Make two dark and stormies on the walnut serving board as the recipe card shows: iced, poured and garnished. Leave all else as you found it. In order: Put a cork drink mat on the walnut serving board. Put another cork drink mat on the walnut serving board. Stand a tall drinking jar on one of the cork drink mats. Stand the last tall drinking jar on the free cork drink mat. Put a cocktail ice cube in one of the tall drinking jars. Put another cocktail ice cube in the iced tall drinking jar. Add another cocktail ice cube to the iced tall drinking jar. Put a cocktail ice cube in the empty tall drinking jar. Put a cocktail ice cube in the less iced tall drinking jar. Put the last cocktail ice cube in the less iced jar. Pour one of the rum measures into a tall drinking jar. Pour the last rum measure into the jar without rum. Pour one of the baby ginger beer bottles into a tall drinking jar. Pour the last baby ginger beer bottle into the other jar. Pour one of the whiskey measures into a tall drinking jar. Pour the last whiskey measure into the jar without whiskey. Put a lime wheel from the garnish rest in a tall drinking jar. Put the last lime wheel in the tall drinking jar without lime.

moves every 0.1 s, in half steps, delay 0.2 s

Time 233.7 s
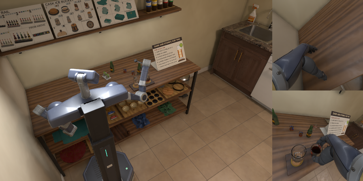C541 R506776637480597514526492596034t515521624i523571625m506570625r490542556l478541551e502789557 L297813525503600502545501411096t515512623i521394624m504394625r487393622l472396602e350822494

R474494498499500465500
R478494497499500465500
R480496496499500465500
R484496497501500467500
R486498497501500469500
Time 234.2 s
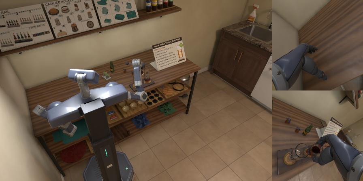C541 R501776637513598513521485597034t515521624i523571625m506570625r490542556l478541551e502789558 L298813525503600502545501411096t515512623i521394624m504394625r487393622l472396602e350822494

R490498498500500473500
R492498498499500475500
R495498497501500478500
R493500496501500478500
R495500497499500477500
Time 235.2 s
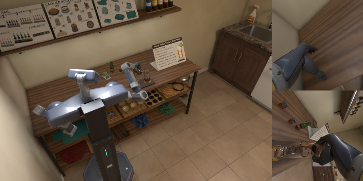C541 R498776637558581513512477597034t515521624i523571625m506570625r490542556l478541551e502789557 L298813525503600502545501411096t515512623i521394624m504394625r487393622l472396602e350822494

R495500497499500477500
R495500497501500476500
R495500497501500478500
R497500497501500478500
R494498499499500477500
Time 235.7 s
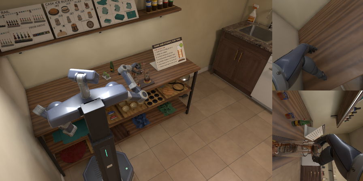C541 R498776637574566512506475597034t515521624i523571625m506570625r490542556l478541551e502789557 L298813525503600502545501411096t515512623i521394624m504394625r487393622l472396602e350822494

R494498499499500477500
R493496496501500478500
R493498496501500476500
R493498496499500475500e508490500
R493498496499500475500
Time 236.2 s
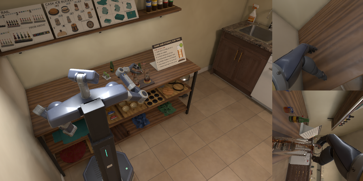C541 R497775637586549512501474597034t515521624i523571625m506570625r490542556l478541551e503788556 L297813525503600502545501411096t515512623i521394624m504394625r487393622l472396602e350822494

R493496496499500475500
R492496498499500475500
R494496499500500480500
R495498497501500484500
hold
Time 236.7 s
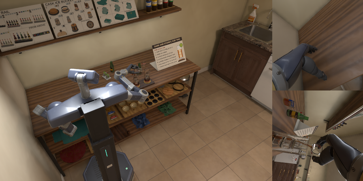C541 R495774637595528512495475597034t515521624i523571625m506570625r490542556l478541551e504786557 L298813525503600502545501411096t515512623i521394624m504394625r487393622l472396602e350822494

hold
hold
hold
hold
hold
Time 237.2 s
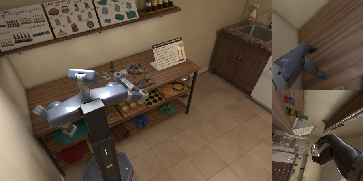C541 R495774637597523512494475597034t515521624i523571625m506570625r490542556l478541551e504786556 L298813525503600502545501411096t515512623i521394624m504394625r487393622l472396602e350822494

hold
hold
R502496498501500506500
R505496497499500514500
R505494497499498522500
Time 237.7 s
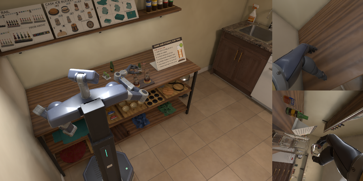C541 R495774637596523512494475597034t515521624i523571625m506570625r490542556l478541551e504786556 L297813525503600502545501411096t515512623i521394624m504394625r487393622l472396602e350822494

R507492497502500529500
R509492496501500533500
R509494496501500535500
R509492498501500535500e499498504
R507492497501500533500
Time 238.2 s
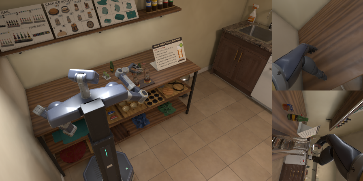C541 R497774637588547512500475597034t515521624i523571625m506570625r490542556l478541551e503787557 L297813525503600502545501411096t515512623i521394624m504394625r487393622l472396602e350822494

R509486498503502525500
R511482505504504519500
R512480521506508520500
R508484537509510523500
R495498550513514525500
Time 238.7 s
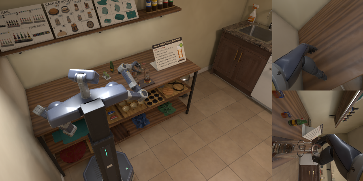C541 R499772638573567512509473596034t515521624i523571625m506570625r490542556l478541551e503787558 L298813524503600502545501411096t515512623i521394624m504394625r487393622l472396602e350822494

R481514557514514528500
R470522555514514530500e465500539
R463526549514516530500e466502535
R457528540514516528500e463506531
R454528533514514528500
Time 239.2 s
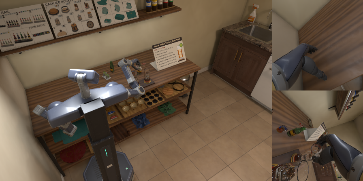C541 R495775653554583512529468590034t515521624i523571625m506570625r490542556l478541551e496785568 L298813525503600502545501411096t515512623i521394624m504394625r487393622l472396602e350822494

R455528527514514530500
R456526523514514530500
R457526519514514530500
R459526518514514530500
R460526516512516529500
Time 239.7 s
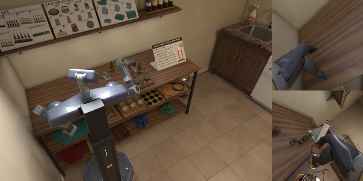C541 R482784662532593517550468580034t515521624i523571625m506570625r490542556l478541551e486788575 L298813525503600502545501411096t515512623i521394624m504394625r487393622l472396602e350822494

R463528512512516529500
R463528510512514529500
R465528509512514529500
R467530509514514530500
R468532507514516530500e481520492
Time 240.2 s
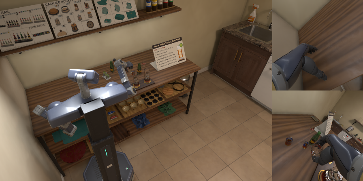C541 R470792667507596525569477569034t515521624i523571625m506570625r490542556l478541551e477793577 L297813525503600502545501411096t515512623i521394624m504394625r487393622l472396602e350822494

R470536508512516531500
R474540507512514531500
R478546505512514529500
R481550504512514527500
R490550500508510520500
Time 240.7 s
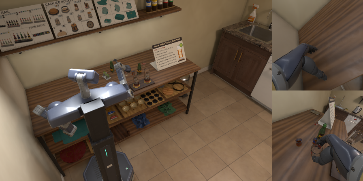C541 R461803670484592537583492556034t515521624i523571625m506570625r490542556l478541551e472799574 L297813525503600502545501411096t515512623i521394624m504394625r487393622l472396602e350822494

R497546497506506511500
R500538498
R500530498
R501520496
R498512498500500500500t501518496i499491498m500491497r500501500
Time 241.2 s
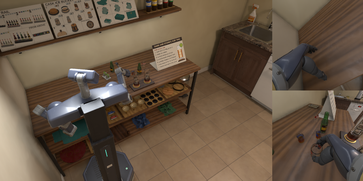C541 R459815671475587544587500550034t515521624i523571625m506570625r490542556l478541551e468807568 L297813524503600502545501411096t515512623i521394624m504394625r487393622l472396602e350822494

Rt500506499i500497499m500497499r500501500
Rt500499500i500501500m500501500r500499500
R501498496t500498500i500502500m500502500r500499500
Rt500497500i500503500m500503500
Rt500496500i500504500m500504500
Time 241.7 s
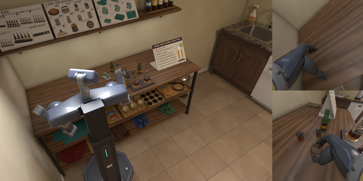C541 R459818671475587543587500550037t515519624i524572625m506572625r490542556l478541551e467808566 L297813524503600502545501411096t515512623i521394624m504394625r487393622l472396602e350822494

Rt500492500i500509500m500510500r500500503l500500503
Rr500499504l500499503
Rt500496500r500499507l501498506
Rl500499504
Rr500499504l500500503
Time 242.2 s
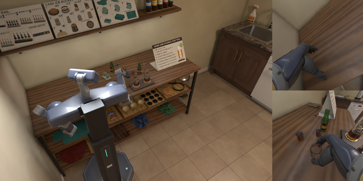C541 R459818671475587543587500550055t515511624i524581625m506582625r490541559l478541553e467808566 L297813524503600502545501411096t515512623i521394624m504394625r487393622l472396602e350822494

Rr500500502l500500502
Rr500500502
Rr500500502
Rl501500501
R501496496
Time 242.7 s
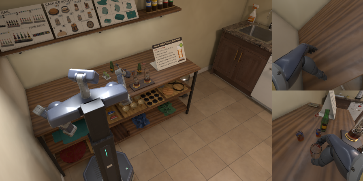C541 R459818671475587543587500550056t515511624i524582625m506583625r490540565l478540558e467808566 L297813525503600502545501411096t515512623i521394624m504394625r487393622l472396602e350822494

R504482491l500500501e510496502
R508468481
R514450474
R517442471t500497500i500504500m500503500
R516442473504508501500
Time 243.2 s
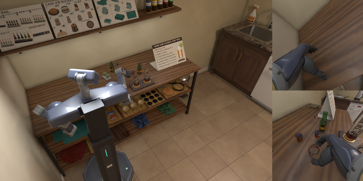C541 R460813668475587543587500550056t515511624i524582625m506583625r490540566l478540559e469808566 L297813525503600502545501411096t515512623i521394624m504394625r487393622l472396602e350822494

R515448477508514500500
R516460491512520501500
R517472506516526501500
R519484516518530500500
R520490521518530500500e496494509
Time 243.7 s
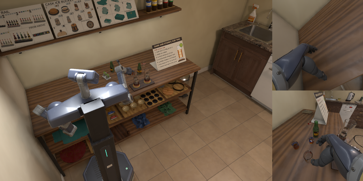C541 R465800664481583552592497538062t514508624i524586625m506585625r490540566l478540559e470807567 L297813524503600502545501411096t515512623i521394624m504394625r487393622l472396602e350822494

R523492524518528500500
R529492527518528500500
R533494526520528502500
R538496523520528502500
R548498517518530504500
